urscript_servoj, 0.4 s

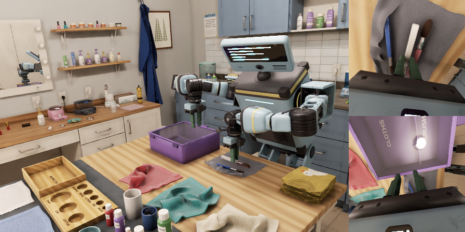R joints 137 42 -92 110 -75 95 -21, 463 -179 179, -1 0 -100, -100 0 1, 33. L joints 120 21 -96 111 87 -85 1, 424 37 37, 1 0 -100, -100 -2 -1, 14. Torso joints 367. Base. Camera 1397 817 619, -60 -75 -27, -77 64 -7
servoj([2.3930, 0.7342, -1.6078, 1.9282, -1.3010, 1.6530, -0.3734]) # right
rq_move(178) # right
servoj([2.0900, 0.3655, -1.6675, 1.9350, 1.5268, -1.4779, 0.0168]) # left
rq_move(223) # left
set_torso([0.367])
set_base([0.000, 0.000, 0.0000])

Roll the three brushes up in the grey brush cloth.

servoj([2.0899, 0.3773, -1.6679, 1.9578, 1.5251, -1.4792, -0.0081]) # left
rq_move(232) # left
set_base([0.000, 0.000, 0.0001])
